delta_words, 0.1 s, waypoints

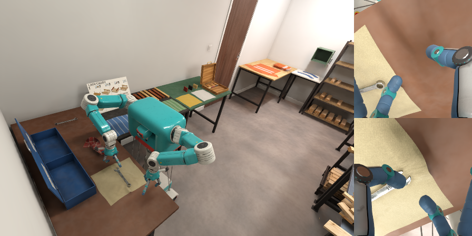R -304 1035 906, -1 100 0, 60 0 80, 26, tips 0 -20 111, 94 0 111, 0 20 111, -97 0 108. L -4 1011 733, 0 100 0, 91 0 -42, 45, tips 0 29 123, 96 0 108, 0 -29 123, -96 0 108. Base. Camera 1116, 9 56 82, 99 -15 0

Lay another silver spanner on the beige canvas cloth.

R left 41 up 10 away 33 tipaway 1 ccw 1 open 1t500500501i502500498m500500500r501500501 L down 1 open 1i501500500m500500500r499500500 B499500500
